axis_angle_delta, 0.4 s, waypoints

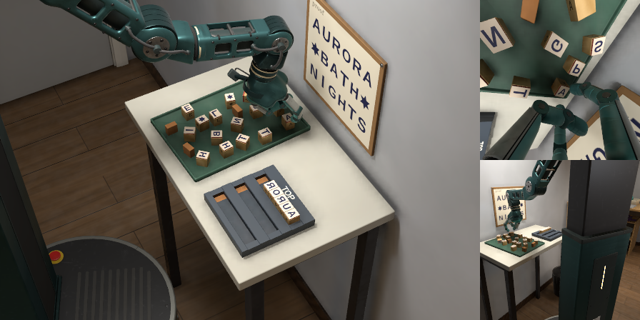R 567 109 52, 37 14 -92, 86 32 39, 40, tips 0 30 107, 24 14 152, -24 14 153. Base. Camera 391 -1190 1357, 4 67 -74, 100 -8 -2

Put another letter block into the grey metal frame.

position: -0.1 0.1 -2.1; gripper: 4.0; thumb: 0.0 0.0 0.0; index: 0.0 0.0 0.1; middle: 0.0 0.0 0.0
base: 0.0 0.0 0.0
